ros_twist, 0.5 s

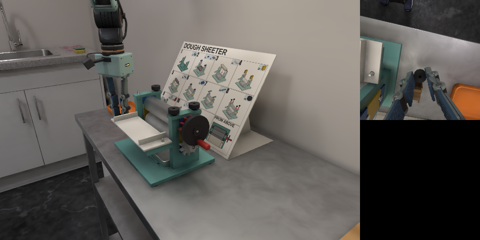R 417 333 883, 0 0 -100, -47 88 0, 24. Base. Camera 186 -389 1171, 49 78 -40, 84 -54 -2

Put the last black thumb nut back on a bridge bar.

twist: {linear: {x: 0.011, y: -0.025, z: 0.122}, angular: {x: 0.01, y: -0.01, z: 1.89}}
gripper: {position: 0.000}
cmd_vel: {linear: {x: 0.000, y: 0.000}, angular: {z: 0.000}}
